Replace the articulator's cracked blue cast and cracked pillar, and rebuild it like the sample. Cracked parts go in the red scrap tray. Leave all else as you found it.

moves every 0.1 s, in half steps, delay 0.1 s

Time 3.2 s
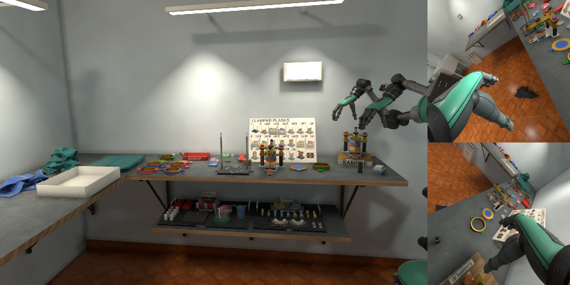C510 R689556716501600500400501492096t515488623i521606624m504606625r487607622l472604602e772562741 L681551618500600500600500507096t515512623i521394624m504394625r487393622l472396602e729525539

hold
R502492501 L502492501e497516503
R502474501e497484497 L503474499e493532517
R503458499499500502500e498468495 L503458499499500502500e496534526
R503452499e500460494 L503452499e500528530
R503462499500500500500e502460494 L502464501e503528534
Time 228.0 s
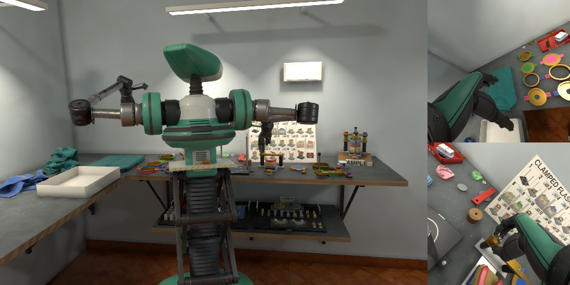C510 R570600720500600500499500600017t514530624i524564625m506561625r490543556l478542551e606536619 L385541702500600500515500401096t515512623i521394624m504394625r487393622l472396602e353525608

R500498496498450499500t500499500i500502500m500502500
R500494496500430500500t500498500i500502500m500502500
R502490496500420500500t500496500i500503500m500503500
R501488498500414500500t501495500i500505500m500506500r500500503l500498504
R502488501500406500500t501495501m500506500r500499504l500499503
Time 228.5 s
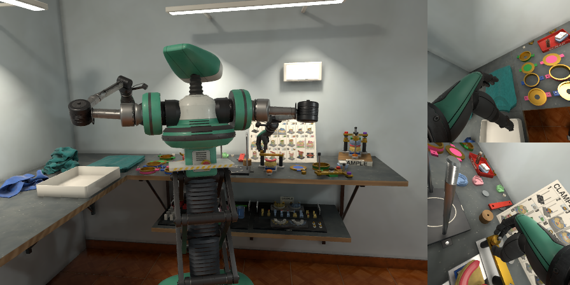C510 R570599719501600500451501587026t514527624i524568625m506567625r490543556l478542551e606534619 L385541702500600500515500401096t515512623i521394624m504394625r487393622l472396602e353525608

R501488503499396502500i500502500r500498507l501498506
R500490504499386502500m500501500r500499504
R500494504500380500500r500501504l500500503
R498498504500376500500r500500502l500500502
R498500504500376500500r500500502l500500502
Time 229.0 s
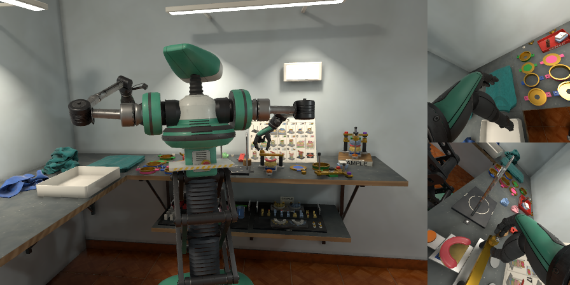C510 R571597720501600500401501511033t514523625i524571625m506572625r490542563l478540557e608533637 L385541702500600500515500401096t515512623i521394624m504394625r487393622l472396602e353525608

R497500503500376500500
R497502503498376499500r500499501
R497504501499376497500r500499501e466486598
R497506501499376497500
R499508497500386496500
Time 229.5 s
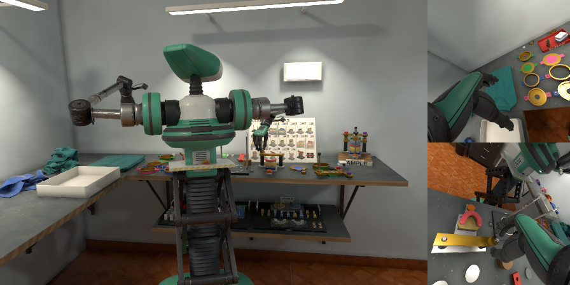C510 R570597720499600501443500418033t514523625i524571625m506571625r490540565l478539559e601530664 L385541703500600500515500401096t515512623i521394624m504394625r487393622l472396602e353525608

R498518495499400497500
R500516496499430497500e486494524
R501508498501466498500
hold
hold
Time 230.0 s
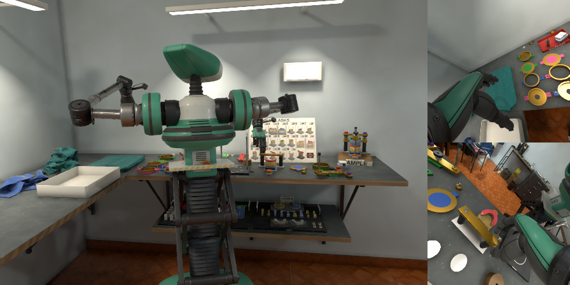C510 R570600720500600500501500400033t514523625i524571625m506571625r490540566l478539559e597529673 L385541702500600500515500401096t515512623i521394624m504394625r487393622l472396602e353526608

hold
Rt501505500i500496500m500497500
Rt501506500i500495500m500495500
Rt500506500i500495500m500495500
Rt500505500i500495500m500495500
Rt500504500i500495500m500495500
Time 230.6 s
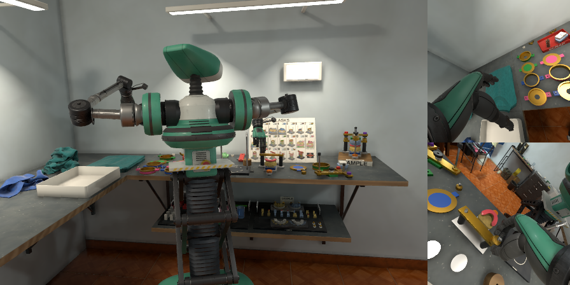C510 R570600720500600500501500400023t515528625i524566625m506567625r490540566l478539559e597529673 L385541702500600500515500401096t515512623i521394624m504394625r487393622l472396602e353526608

R500500500500502500500t500503499i500499500m500499500
R500500500500520500500t501509497i499497498m500498498r500500499l500500499
R501502503500546500500t502516494i499493497m500495497r500500497l501500497
R501502503499576502500t502518494i499491497m500493497
R504500502499596502500t503518494r500500497
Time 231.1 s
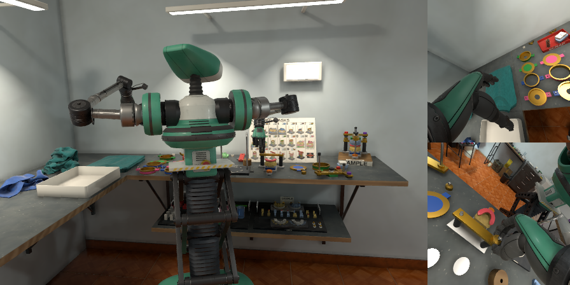C510 R570600720501600500480500402017t515532624i524565625m506564624r490540564l479539557e597529672 L385541703500600500515500401096t515512623i521394624m504394625r487393622l472396602e353526608

R504498500500608500500i498490497m500492497r500500497l501500498
R503498499500610500500l500500498
R503498497500610500500i498489497r500500497l500500498
R503498497502612501500r500500497l500500498
R502500496502612501500
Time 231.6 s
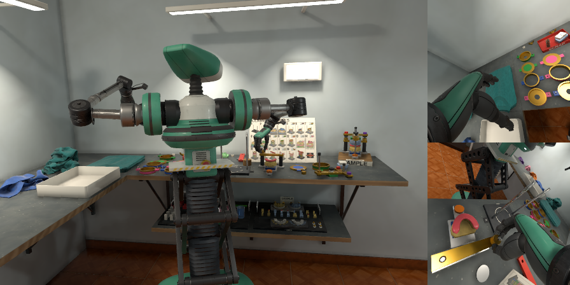C510 R570600720501600499409500458017t514532624i524565625m506563624r490540560l479539554e604532658 L385541703500600500515500401096t515512623i521394624m504394625r487393622l472396602e353526608

R502498496502612501500r500501498l500501498e516514392
R502500496502610501500 Le500500500
R500500496502610501500e502514395
R500498496500606500500m499493497r499501499l500501499
R498500495500604500500e493502423
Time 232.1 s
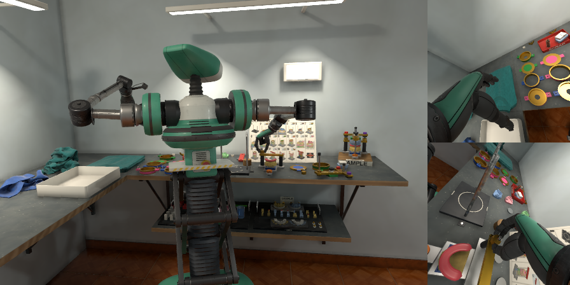C510 R570600720500600499414501552017t514532624i524564625m506563624r491541557l479540552e608534633 L385541703500600500515500401096t515512623i521394624m504394625r487393622l472396602e353526608

R497500497501596498500
R497500497503588499500r500501499l500501499
R496500498503580499500e495502474
R496500500501574498500
R497500503501564498500
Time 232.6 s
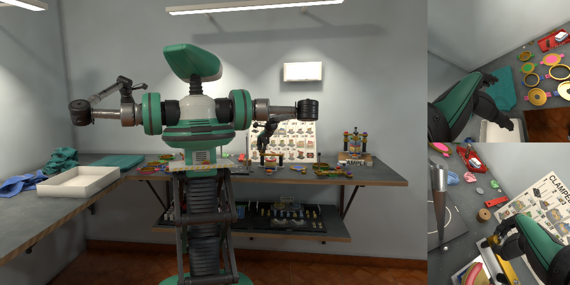C510 R570600719500600499476500597017t514532624i524564625m506563624r490542556l478542551e606532620 L385541702500600500515500401096t515512623i521394624m504394625r487393622l472396602e353526608

R497500503501540498500
hold
hold
Rt504518494i499491497m500494498r500501500
R499498502t502509498i499496499m500497499
R499498502501492498500t500499500i500501500m500501500r500499500
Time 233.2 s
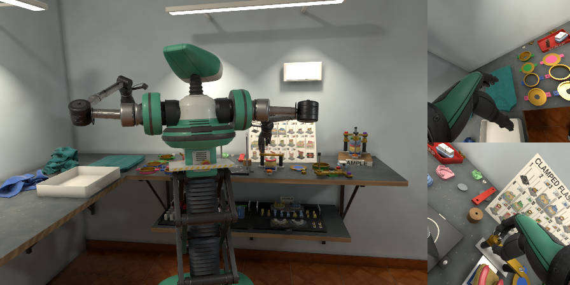C510 R570600719500600500500500600017t514531624i524564625m506563624r490543556l478542551e607534620 L385541702500600500515500401096t515512623i521394624m504394625r487393622l472396602e353525608

R498498499501468498500r500499500e498502488
R500496496500442500500t500499500i500502500m500502500
R502494496500424500500t500499500i500502500m500502500e501482503
R503490499500420500500t500497500i500503500m500503500
R503488499500416500500t500494500i500504500m500506500r500498502l500499501
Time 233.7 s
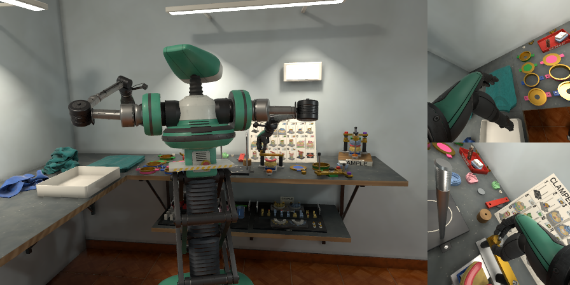C510 R570599719500600500460501592022t514529624i524567625m506566624r490542556l478542551e606532619 L385541703500600500515500401096t515512623i521394624m504394625r487393622l472396602e353526608

R501490498500406500500t501495500i500504500m501507501r500499506l501498505
R499488502502394501500t501496500i500502500m501504501r500499505l500498504
R500492504499384502500m501500501r500500504l501498506
R500494506499378502500r500500502
R498498504500376500500m500499500r500500502l501500504
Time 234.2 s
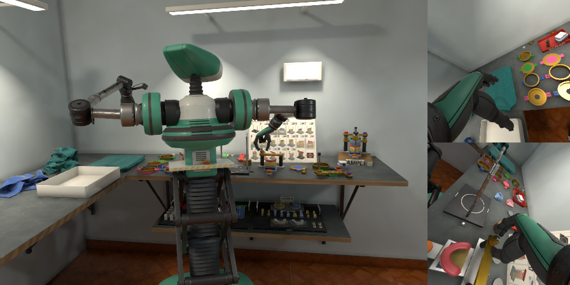C510 R571597719500600500404500528033t515523624i524571625m507572625r490540562l478539556e608532633 L385541702500600500515500401096t515512623i521394624m504394625r487393622l472396602e353525608

R497498503500376500500r500500502l500500502
R497500503500376500500r500500502
R497502503499376497500r500500502l500500501
R497504501499376497500r500500502e466488594
R498508499499376497500
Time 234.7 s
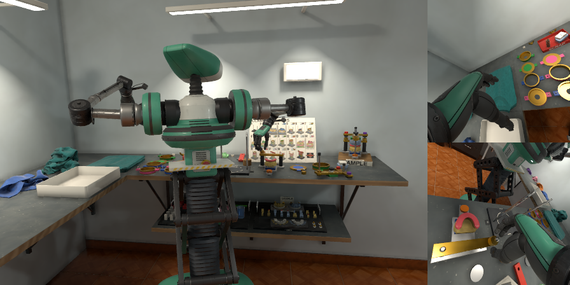C510 R570597720499600501429500429033t515523624i524571625m507571625r490540565l478539559e603532660 L385541702500600500515500401096t515512623i521394624m504394625r487393622l472396602e353525608

R498510499501388498500
R498518495499404497500
R500514496500438496500
R501508498499472497500
hold
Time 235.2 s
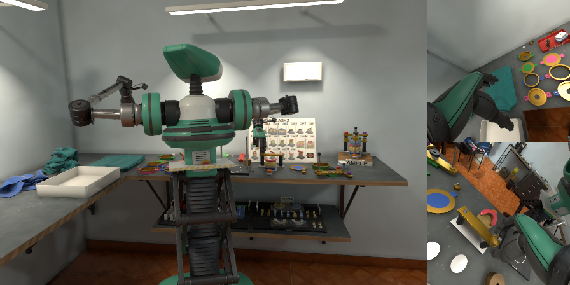C510 R570600720500600500500500400033t515523624i524571625m506571625r490540566l479539560e597530673 L385541702500600500515500401096t515512623i521394624m504394625r487393622l472396602e353526608

hold
hold
R501498498t500503500i500496500m500495500
R501498498503500499500t500509500i500495500
Rt500504500i500495500m500495500
Rt500503500i500495500m500495500
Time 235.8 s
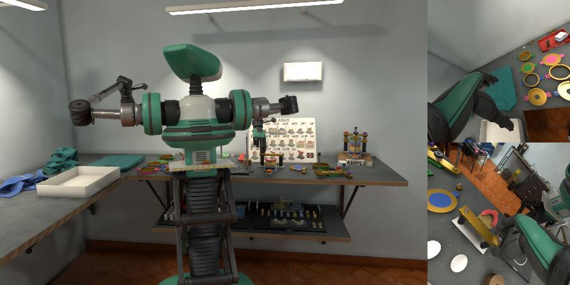C510 R570600720500600500501500400024t515528624i524567625m506567625r490540566l479539560e597530673 L385541702500600500515500401096t515512623i521394624m504394625r487393622l472396602e353526608

Rt500498500i500495500m500495500
R500498500500504500500t501504499i500499499m500498499
R502500501500522500500t501512497i499496498m500496497r500500498l500500498
R501500503499546502500t502520494i499493497m499493496r500500497l501500497
R503500503499574502500t502519494i499491497m499492496e511500479
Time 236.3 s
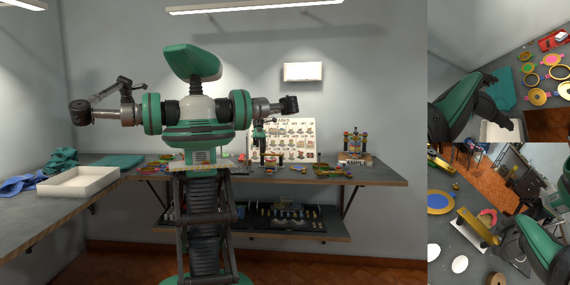C510 R570600720500600500491501400019t514530624i524564625m507564625r490540565l479539559e597530672 L385541702500600500515500401096t515512623i521394624m504394625r487393622l472396602e353526608

R503500503500596500500m499491497r500500497l501501497 Le500500500
R502500501500608500500i498490498r500500497
R503500499500612500500l500500498
R503498497501612503500r500500497l500500498
R503500497502612501500
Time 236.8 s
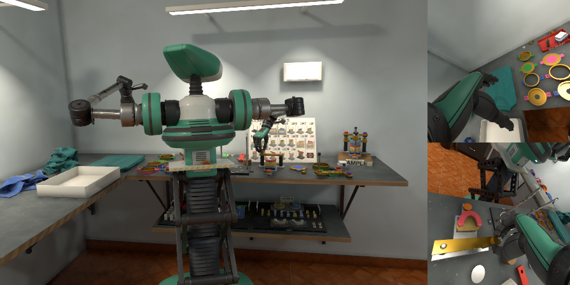C510 R570600720501600500419501442017t514531623i524564625m506563625r490540561l479540555e602532662 L385541702500600500515500401096t515512623i521394624m504394625r487393622l472396602e353526608

R503500497502612501500i498490497r500501497l500501498
R502500496500612500500e515508394 Le498500499
R502500496502612501500
R502500496502610501500r499501498l500501498
R500500496502608501500e496500410
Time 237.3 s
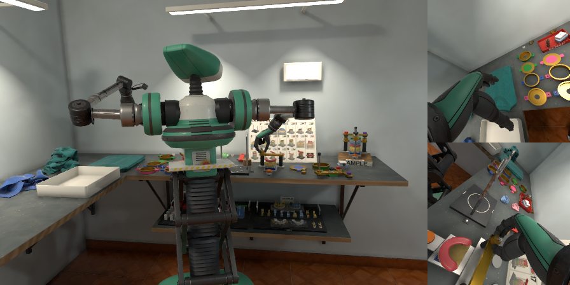C510 R570600720501600500406501534017t514531623i523564625m506563625r491541557l479541553e608533638 L385541702500600500515500401096t515512623i521394624m504394625r487393622l472396602e353526608

R500502496500604500500
R500502496500596500500i499489496r500502499
R500502496501586498500e494486463
R499502497501580498500e495502474
R498502499503574499500
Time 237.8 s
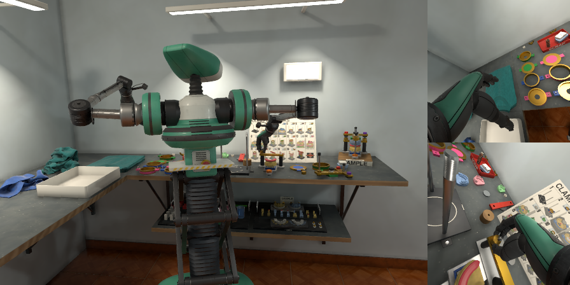C510 R570600719500600499462501593017t514531623i524564625m506563625r490543556l478542551e607531621 L385541703500600500515500401096t515512623i521394624m504394625r487393622l472396602e353525608

R498500499502566501500
R497500501500542500500
R499500502
hold
hold
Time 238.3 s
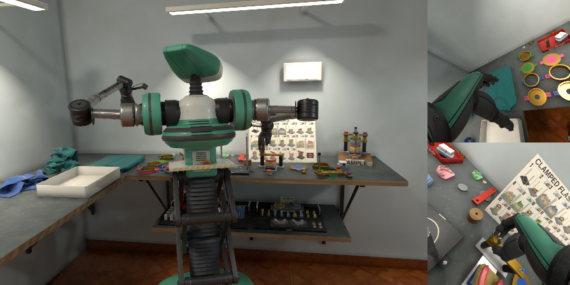C510 R570600719500600500499500600017t514531623i524563625m506563625r490543556l478542551e607532621 L385541702500600500515500401096t515512623i521394624m504394625r487393622l472396602e353526608

Rt501509498i499495499m500496499
R500500500500494500500t499500500i500499500m500499500
R499498497500470500500t500499500i500501500m500501500e498502488
R500498494500442500500t500499500i500502500m500502500
R502494494500426500500t500498500i500502500m500502500e500478504
R503490497500422500500t500497500i500502500m500502500
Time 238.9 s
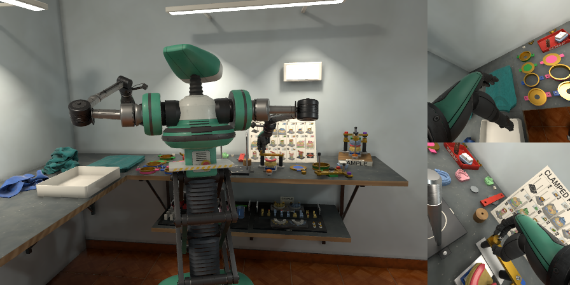C510 R570600719500600500473500596022t514530624i524567625m505565625r490543556l478542551e606532619 L385541703500600500515500401096t515512623i521394624m504394625r487393622l472396602e353526608

R503488499500420500500t501495500i500503499m500505499r500498504l500499503
R502490501502410501500t501495500i499504499m501505499
R499488502502400501500i499504500m501505500r500498507l501498506
R500490504500390500500t501498501i500501501m501502501r500500504
R500494504500382500500m500500501r500500503l500500503
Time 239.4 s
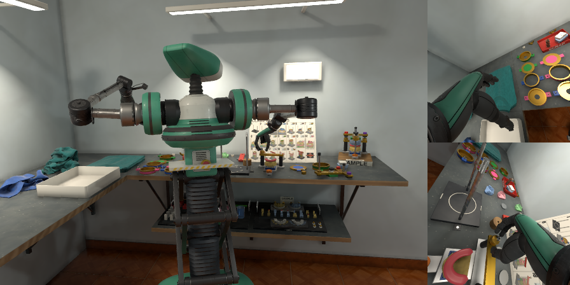C510 R571597719501600500414500551033t514524624i523572625m506572625r490541561l479540555e608531628 L385541702500600500515500401096t515512623i521394624m504394625r487393622l472396602e353525608

R498496504500376500500r500500502l500500502
R498498504500376500500m500499500r500500502l500500502
R498500504498376499500r500500502
R497502503499376497500r500500502
R496506500499376497500e468496595
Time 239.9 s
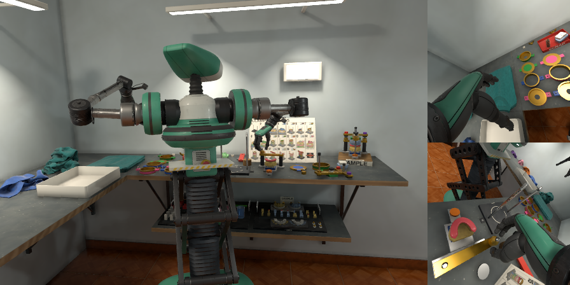C510 R571597720499600501414500449033t515523625i524571626m506571626r490541565l478539559e605531654 L385541702500600500515500401096t515512623i521394624m504394625r487393622l472396602e353525608

R497506501499376497500r500499501l500500501
R500508500500386496500
R499516497500400496500
R500516496501430498500
R499508497500466500500
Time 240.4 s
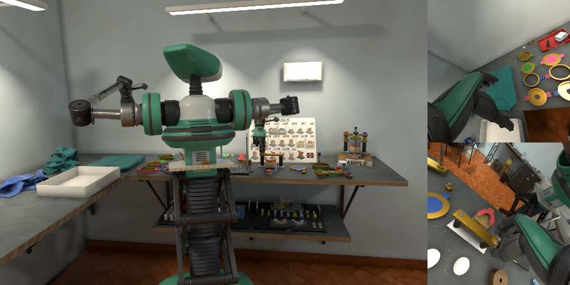C510 R570599720500600500493500400033t515523625i524571626m506571626r490540566l478539560e598531671 L385541703500600500515500401096t515512623i521394624m504394625r487393622l472396602e353526608

hold
R500500500
hold
Rt500504500i500496500m500496500
Rt500506500i500494500m500494500
R502500501501500498500i500494500
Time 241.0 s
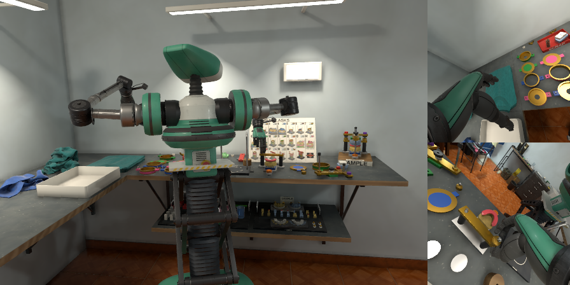C510 R570600720500600500501500400030t515525625i524569626m506570626r490540566l478539560e597531672 L385541702500600500515500401096t515512623i521394624m504394625r487393622l472396602e353526608

Rt500505500i500494500m500494500
R500500500t500502499i500498499m500499499
Rt501509497i499496498m500497498r500500499l501500498
R500500500500504500500t502517495i499493498m500494497r500500497
R500500500500524500500t502521493i498491497m499492496l501500497
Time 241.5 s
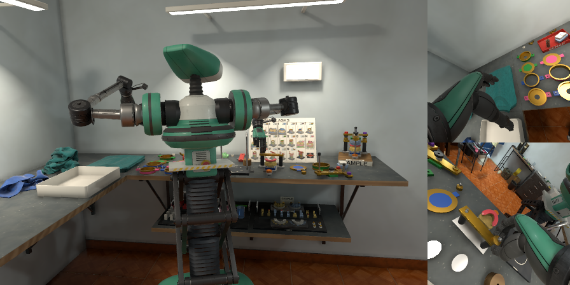C510 R570600720501600501501501400020t515529624i524564625m506564624r490540565l479539559e597531672 L385541703500600500515500401096t515512623i521394624m504394625r487393622l472396602e353526608

R499500502500548500500m499492497r500500497
R502500501499578502500i498490497m499491497r500500497l501500498e513498479
R502500501499598502500r500500497l500500498
R502498501500608500500r500500497l500500498
R503498499502610501500r500500497l500500498
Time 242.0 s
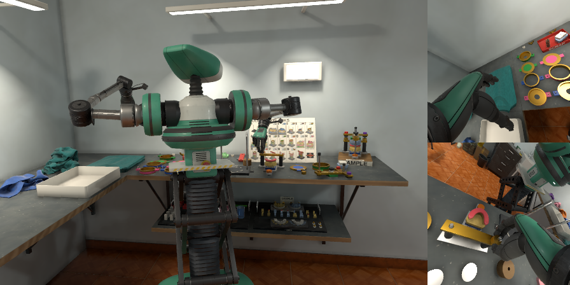C510 R570600720501600500445500416017t515531624i523564625m506564624r490540561l479540555e599531668 L385541702500600500515500401096t515512623i521394624m504394625r487393622l472396602e353526608

R503500499502612501500
R503500499502612501500r500501498l500501498
R503500499502610501500
R501500498502610501500
R502500496500610500500r499501498l500501498
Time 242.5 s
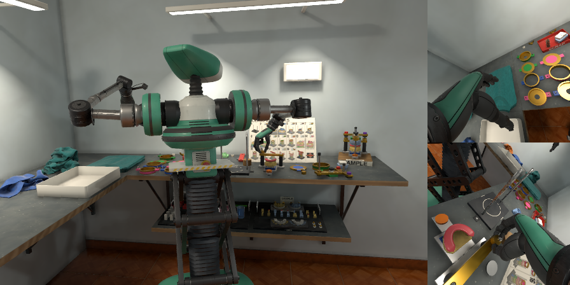C510 R570600720501600500400501498017t515531624i524564625m506564625r491541558l479540553e607533648 L385541702500600500515500401096t515512623i521394624m504394625r487393622l472396602e353526608

R502500496500610500500
R501500498502604501500e497492412
R501500498503596499500t501518494m500490496r500502499
R501500498501590498500
R499502497500584500500e494484467
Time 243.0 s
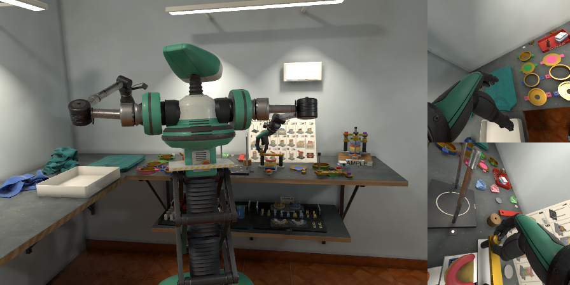C510 R570600719501600500436500577017t515531624i524564625m506564625r490542556l478541551e607531625 L385541702500600500515500401096t515512623i521394624m504394625r487393622l472396602e353525608

R499502497500580500500e495502476
R498502499500574500500
R499500502500568500500
R501500503501546498500
hold
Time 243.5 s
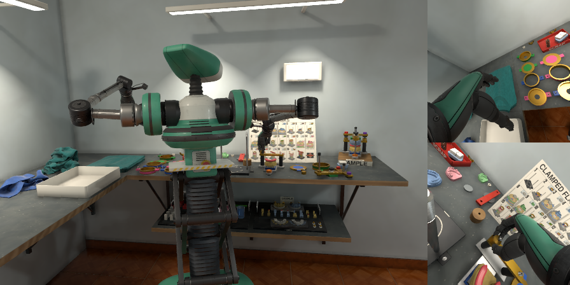C510 R570600719500600500495500600017t514531624i523563625m506563625r490543556l478541551e607530621 L385541702500600500515500401096t515512623i521394624m504394625r487393622l472396602e353526608

R502500501
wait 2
Rt501511497i499494498m500495498
R502500501500494500500t500501500i500499500m500499500
R501498498497470501500t500499500i500501500m500501500e499500491
R502496494497442501500t500499500i500502500m500502500
R502494494500426500500t500498500i500502500m500502500e499480502
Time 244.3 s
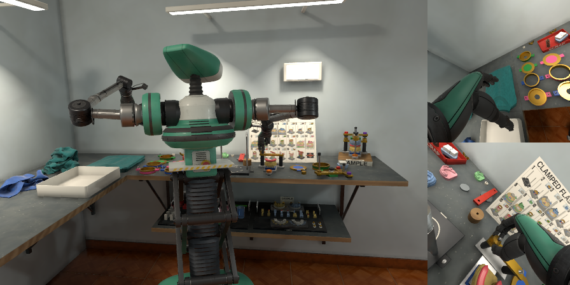C510 R570600719501600500491500600020t514529624i524565625m506564625r490543556l478541551e607530621 L385541702500600500515500401096t515512623i521394624m504394625r487393622l472396602e353526608

R503492497500422500500t500497500i500501500m500502500
R503488499500420500500t500494500i500503499m500505500r500499502l500499502
R500488500501412503500m500505500r500498506l501498505
R499488502501402503500t501496500i499503499m501505499r500499505l500499504
R500492504500392500500i500501500m501501500r500499503l500499503
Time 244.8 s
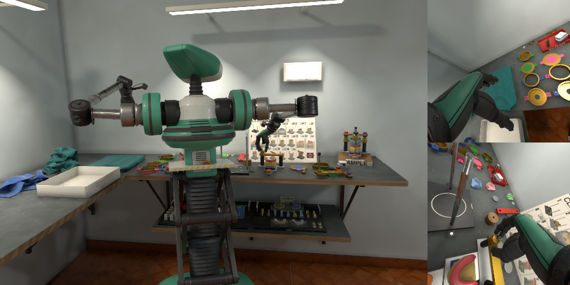C510 R571598719501600500431501572030t514524624i524570625m506570625r490542558l478540553e607529625 L385541702500600500515500401096t515512623i521394624m504394625r487393622l472396602e353526608

R500494504500384500500r500498504l500500502
R498496504500378500500
R498498504500376500500l501500502
R498500504498376499500r500500502
R498502504499376497500l500500502
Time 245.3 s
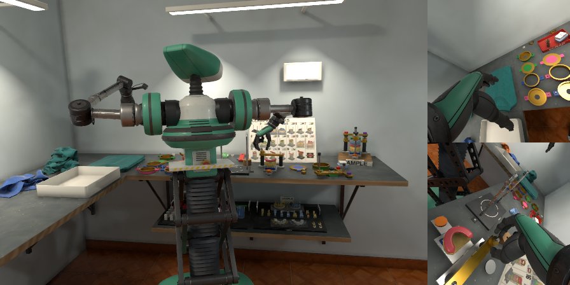C510 R571597720500600501402500481033t515523624i524571625m507571625r490539564l478540557e606532648 L385541703500600500515500401096t515512623i521394624m504394625r487393622l472396602e353526608

R497506503499376497500r500501501l500500502e467498597
R496508500499378497500r500501501
R498508499500386496500
R497516497500398496500
R499516497499426497500
